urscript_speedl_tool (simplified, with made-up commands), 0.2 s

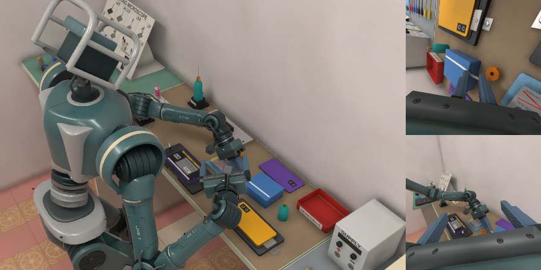R 65 928 993, 1 7 100, 98 -20 0, 110. L 143 1153 1175, 46 71 -53, -46 71 54, 21. Base. Camera 1203, 0 64 77, 100 0 0

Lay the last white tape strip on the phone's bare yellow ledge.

right: speedl(in_tool([0.000, 0.000, 0.000, 0.00, 0.00, 0.00]), a=5)
right: rq_move(0)
left: speedl(in_tool([0.003, 0.000, 0.001, 0.00, 0.00, 0.00]), a=5)
left: rq_move(254)
set_base([0.000, 0.000, 0.00])
